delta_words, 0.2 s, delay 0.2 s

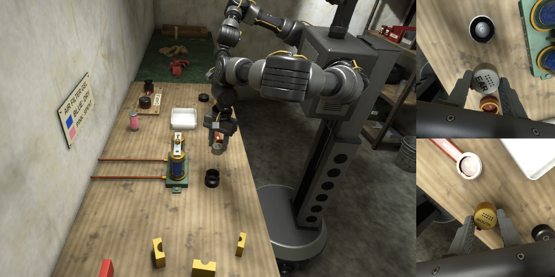R 87 582 1147, 0 100 0, -91 0 42, 36. L 75 583 761, -1 100 -1, -88 -1 48, 42. Base. Camera 707, 4 59 81, 100 -7 0

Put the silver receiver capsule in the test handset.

R left 3 down 2 near 52 cw 8 close 11 L right 27 away 112 tipaway 0 close 10 B500500500
